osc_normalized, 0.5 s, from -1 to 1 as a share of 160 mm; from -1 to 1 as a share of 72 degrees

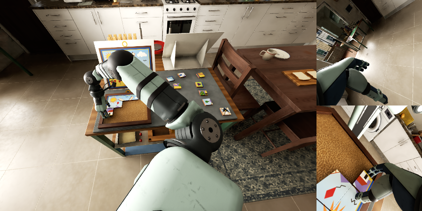R 532 -147 44, 12 -13 -98, -67 73 -18, 56, tips 13 5 105, 20 73 105, 5 73 105, -9 35 50. L 453 379 261, 0 0 -100, -99 -15 0, 81, tips 13 10 103, 18 -89 104, 3 -89 105, -11 -90 102. Base. Head -53 55. Camera 97 -56 576, 34 -46 -82, -80 -60 0

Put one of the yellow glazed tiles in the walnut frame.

[0.028, -0.027, 0.000, 0.000, 0.000, 0.000, -0.40, 0.000, 0.000, 0.000, 0.000, 0.000, 0.000, 0.000, 0.000, 0.000, 0.000, -0.004, 0.011, -0.001, 0.002, 0.000, 0.000, 0.000, 0.000, -1.00, 0.000, 0.000, 0.000, 0.000, 0.000, 0.000, 0.000, 0.000, 0.000, 0.000, 0.000, 0.000, 0.000, 0.000, 0.000, 0.000, 0.000]
